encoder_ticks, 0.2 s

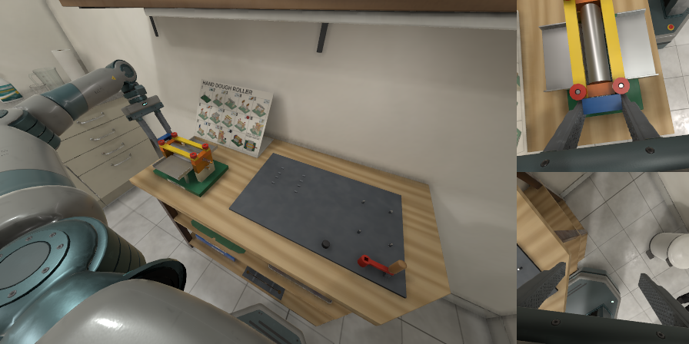R joints 72 80 -50 127 -78 110 -88, 405 -443 186, 0 0 -100, -69 -72 0, 128. L joints 91 84 -83 71 -72 101 -100, 470 681 134, 0 -35 -94, -100 0 0, 57. Torso joints 619. Base. Head 29 44. Camera 125 43 547, 63 35 -70, 49 -87 0
2871,2964,1480,3496,1160,3294,1043,128,3084,3001,1099,2857,1226,3198,915,57,619,0,0,2048,2378,2550

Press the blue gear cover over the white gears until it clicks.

2870,2965,1479,3496,1159,3292,1041,128,3078,2997,1101,2822,1262,3206,889,47,619,0,0,2048,2377,2550
